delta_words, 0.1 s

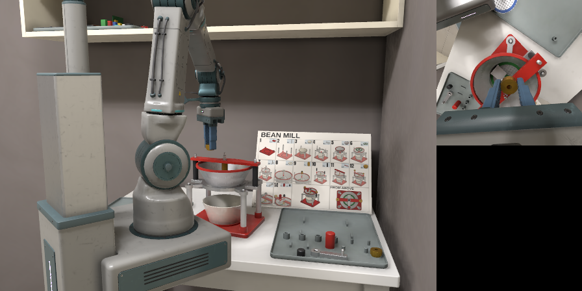R -26 228 1309, 1 100 0, -41 1 91, 29. Base. Camera 495, 0 17 98, 100 0 0

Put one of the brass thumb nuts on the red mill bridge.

R left 34 down 5 away 31 ccw 17 tipleft 1 close 28 B500500500
